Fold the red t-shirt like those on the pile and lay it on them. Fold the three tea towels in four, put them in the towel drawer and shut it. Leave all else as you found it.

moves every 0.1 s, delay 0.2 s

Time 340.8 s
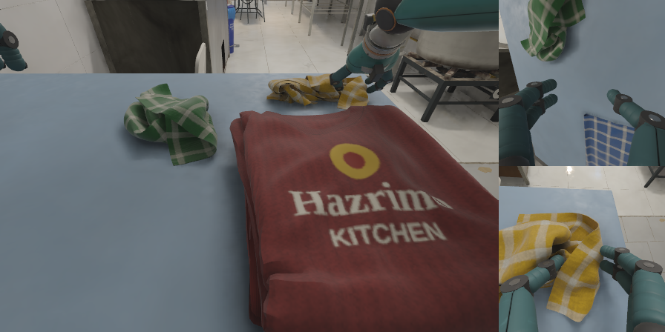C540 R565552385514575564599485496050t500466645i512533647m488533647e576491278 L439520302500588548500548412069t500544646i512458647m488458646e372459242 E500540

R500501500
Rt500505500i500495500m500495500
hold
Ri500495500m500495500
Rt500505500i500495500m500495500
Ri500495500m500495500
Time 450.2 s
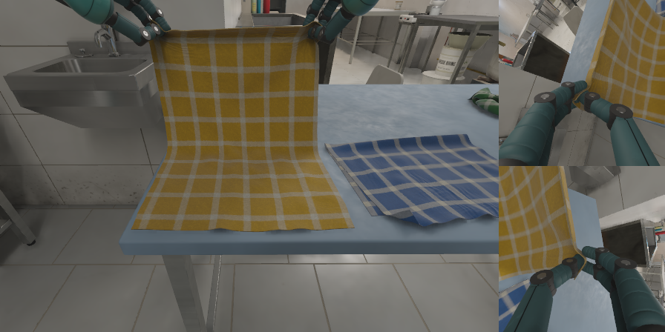C534 R531507365469560574513426566000t500497646i512508648m488505647e604473271 L463507366549550571524571434000t500500644i512499647m488496647e405506260 E500534

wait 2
R501501492 L500501492500499501500
R501503484 L501503484500499503500
R501504480 L501504481500498504500
R501504481 L500503481499498504500
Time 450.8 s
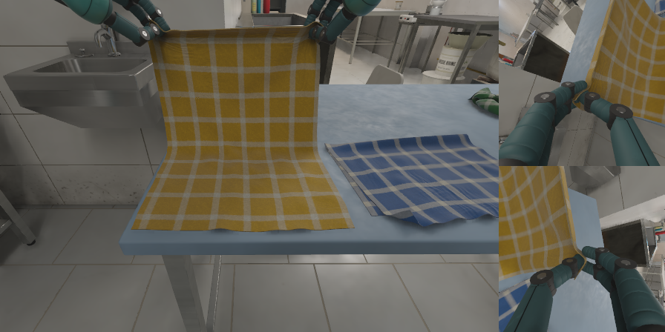C534 R532508363469560574513426566000t500497646i512508648m488505647e605473270 L463507363548551572523571434000t500500644i512499647m488496647e404506260 E500534

R501504482 L500504481499498504500
R501505482 L501505482500498504500
R502508482500500501500 L501509482
R501512483 L500512483
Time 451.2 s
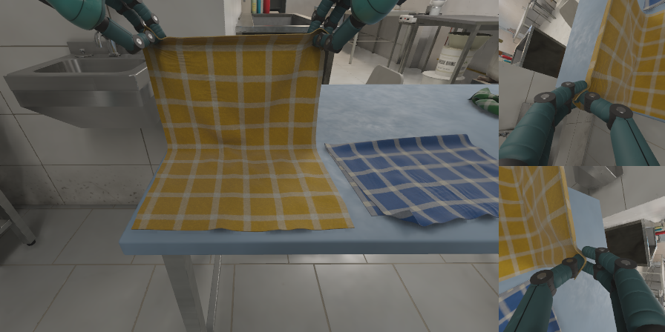C534 R532510354470560574513426566000t500497646i512508648m488505647e609474267 L463509355543554573521572434000t500500644i512499647m488496647e401509256 E500534

R500515484501500500500 L499515484
R500514484e506507494 L499515485
R501514484e506506494 L499514485501500500500
R501515484e505509493 L500514484
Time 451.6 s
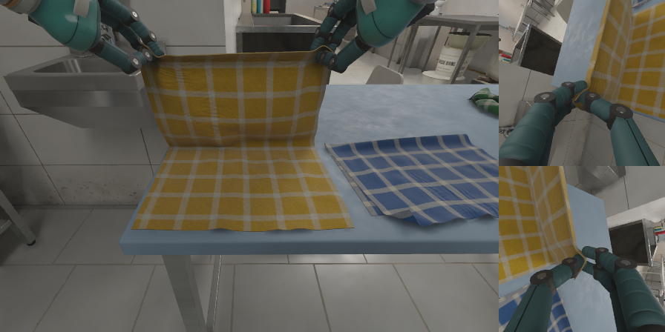C534 R532515347469559574513425565000t500497646i512508648m488505647e613478264 L463515347542554573520573434000t500500644i512499647m488496647e399513250 E500534

R500515484501501500500e505511493 L500515484
R500514484 L500515484501499500500
R500515484 L499516484
R501513485501500500500 L500514484
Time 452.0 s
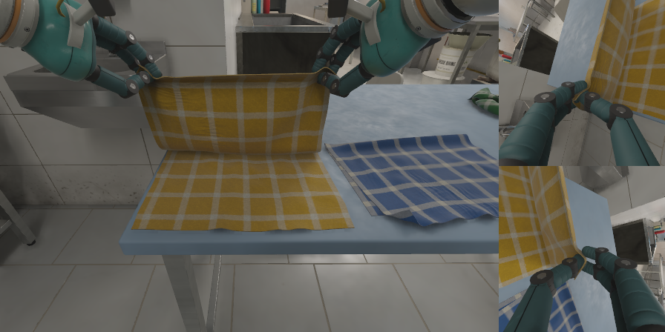C534 R532521340470558575514425564000t500497646i512508648m488505647e615482261 L463521341542553573520573435000t500500644i512499647m488496647e397518243 E500534

R501515484 L500514484
R501515484 L500515485501500500500
R500514485501500500500 L499514486
R500514487 L499514486
